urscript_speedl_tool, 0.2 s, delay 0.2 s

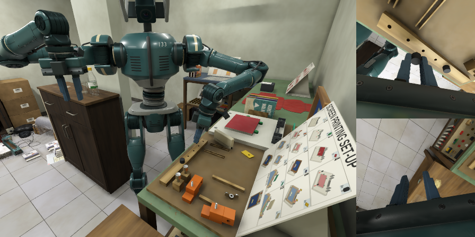R -346 157 520, 1 100 -1, 99 0 15, 29. L 75 371 600, -26 97 3, -14 -1 -99, 18. Base. Camera 450, 0 42 91, 100 1 0

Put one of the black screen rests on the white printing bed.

speedl(in_tool([0.000, 0.000, 0.000, 0.00, 0.00, 0.00]), a=5) # right
rq_move(187) # right
speedl(in_tool([0.104, -0.261, -0.039, 0.09, -0.01, 0.29]), a=5) # left
rq_move(254) # left
set_base([0.000, 0.000, 0.00])
